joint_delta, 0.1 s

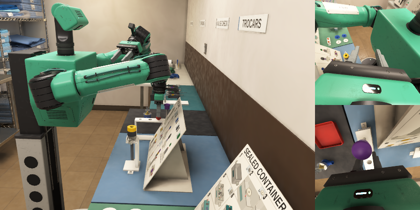R joints 103 -7 -106 88 -76 73 -88, 471 179 150, 0 0 -100, -1 -100 0, 29. L joints 106 48 -72 131 152 -54 141, 284 25 458, -43 -75 -50, -87 50 0, 51. Torso joints 679. Base. Camera 487 -1124 623, -2 95 -31, 100 3 2

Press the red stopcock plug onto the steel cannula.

R488497490498488491503500 L500500500500500501500500 B500500500
